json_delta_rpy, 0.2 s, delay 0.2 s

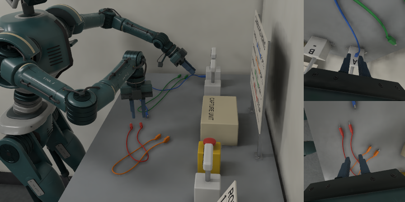R 419 -68 951, 2 -1 -100, 97 24 2, 26. L 577 438 926, 71 -3 -70, 0 100 -5, 23. Base. Camera 704 -1265 1587, -17 89 -43, 98 17 -5

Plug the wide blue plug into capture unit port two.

{"right": {"position": {"x": -0.2, "y": 46.5, "z": -5.4}}, "left": {"position": {"x": -25.3, "y": -39.7, "z": 11.5}, "rotation": {"roll": -10.7, "pitch": 0.1, "yaw": 0.4}, "grip": 0.27}}
